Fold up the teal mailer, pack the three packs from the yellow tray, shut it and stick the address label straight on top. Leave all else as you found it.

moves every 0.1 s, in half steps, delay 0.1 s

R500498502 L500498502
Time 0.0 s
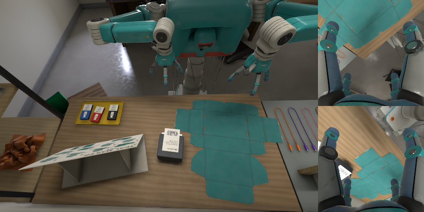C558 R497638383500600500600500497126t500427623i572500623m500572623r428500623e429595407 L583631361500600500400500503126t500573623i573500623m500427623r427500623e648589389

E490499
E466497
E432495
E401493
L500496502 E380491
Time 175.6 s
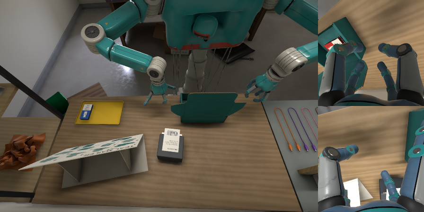C558 R485670370500600500555500417062t500462623i593500611m500538623r408500612e422598401 L599659360479598501594520526040t500526623i527500623m500473623r473500623e673607395

R393502502500472500500
R393506502500472500500
R394506499500472500500
R395506500500474500500
R394504499500474500500
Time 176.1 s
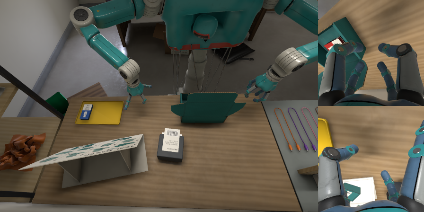C558 R456671370500600500575500434062t500462623i593500611m500538623r408500612e410590420 L599659360479598501594520526040t500526623i527500623m500473623r473500623e673607395

R395504500500474500500
R392506500500474500500
R393506502500474500500
R395504500500474500500
R394504499498474501500
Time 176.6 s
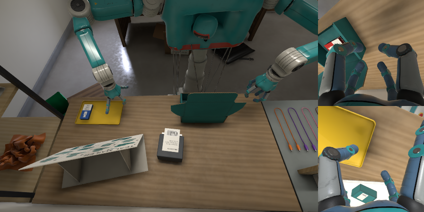C558 R427673370501600500588500453062t500462623i593500611m500538623r408500612e406586431 L599659360479598500594520526040t500526623i527500623m500473623r473500623e673607395

R394506499498474501500e499498505
R395506500500474500500
R394504499500474500500
R395506500500474500500
R395506500498474501500
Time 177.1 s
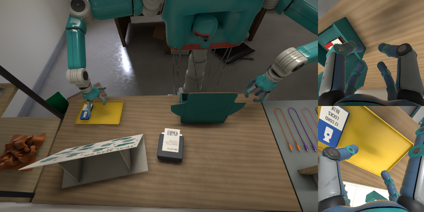C558 R397675369500600500597500476062t500462623i593500611m500538623r408500612e406587432 L599659360479598500594520526040t500526623i527500623m500473623r473500623e673607395

R404504500498476501500
R417502499500478500500
R444502501500486500500
R475500501499494503500
R494498501499498503500
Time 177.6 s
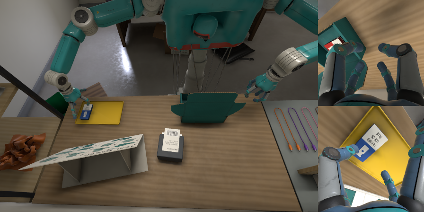C558 R374677369501600500600499495062t500462623i593500611m500538623r408500612e407595426 L599659360479598500594520527040t500526623i527500623m500473623r473500623e673607395

hold
hold
hold
hold
R498496501
hold
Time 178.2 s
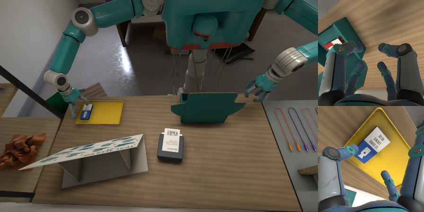C558 R373677369500600500600500496062t500462623i593500611m500538623r408500612e408595426 L599659360479598500594520526040t500526623i527500623m500473623r473500623e673607395

hold
hold
R500544500
R501586502
R501584502
R498554501e515538479
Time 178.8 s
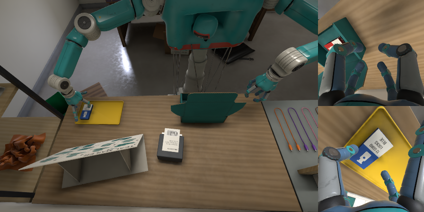C558 R373687369500600500600500496062t500462623i593500611m500538623r408500612e409602424 L599659360479598500594520526040t500526623i527500623m500473623r473500623e673607395

R501534502
R501522502
R501512502
hold
hold
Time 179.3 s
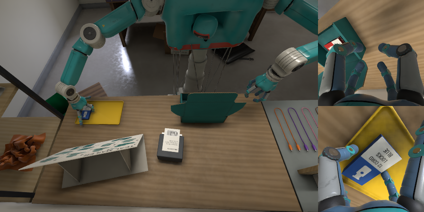C558 R373697369500600500600500496062t500462623i593500611m500538623r408500612e412609420 L598659360479598500594520526040t500526623i527500623m500473623r473500623e673607395

hold
hold
Rt500508500i503500497m500492500
Rt500512500m500488500
Rt500512500m500488500
Rt500506500m500494500
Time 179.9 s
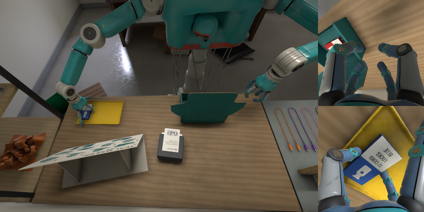C558 R373697369500600500600500496049t500469623i593500612m500532624r408500612e412609420 L599659360479598500594520526040t500526623i527500623m500473623r473500623e673607395

Rt500505497i503500498m500490496r497500497
Rt500512494i499500500m500480491r499500499
Rt500517492i497500502m500474488r502500502
Ri495500504m500477490r504500503
Rt500518493i495500504m500476490r504500503
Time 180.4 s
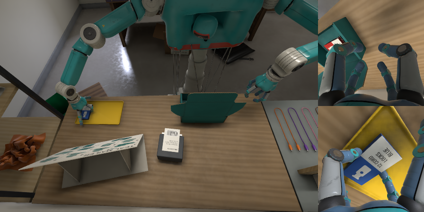C558 R373697369500600500600500496046t500470623i591500613m500529623r410500614e412609420 L599659360479598500594520526040t500526623i527500623m500473623r473500623e673607395

Ri494500504r504500503
Ri494500504r504500502
Ri494500504r502500501
Ri494500503r502500501
Ri495500503r505500503
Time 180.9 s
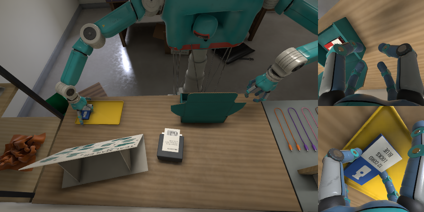C558 R373697369500600500600500496046t500470623i583500618m500529623r415500617e412609420 L599659360479598500594520526040t500526623i527500623m500473623r473500623e673607395

hold
Ri496500502
Ri498500501
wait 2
R499500503
hold
R501500502
hold
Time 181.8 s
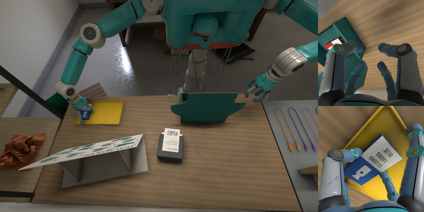C558 R373697369500600500600500496046t500470623i580500620m500529623r417500619e412609420 L599659360479598500594520526040t500526623i527500623m500473623r473500623e673607395

hold
R501478502
R501452502
R501420502i498500501r502500501
R507400503
R530404503
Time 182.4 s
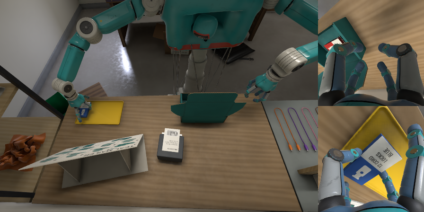C558 R374688369500600500600500496046t500470623i579500621m500529623r420500620e409602424 L598659360479598501594520526040t500526623i527500623m500473623r473500623e673607395

R555424502500504500500r501500500
R569454502502516499500
R577478503502528499500i499500500r502500501
R588494503500530500500r503500501e499472510
R600496503500528500500
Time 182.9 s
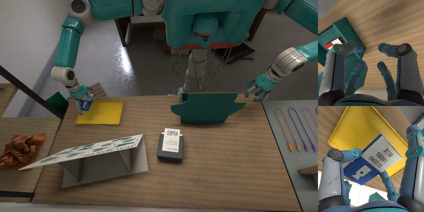C558 R388671369500600500599500485046t500470623i577500621m500529623r422500621e406587432 L599659360479598500594520526040t500526623i527500623m500473623r473500623e673607395

R609496502499528498500i499500500
R609496502499528498500
R609496502500528500500
R609496502500528500500
R609494502500528500500
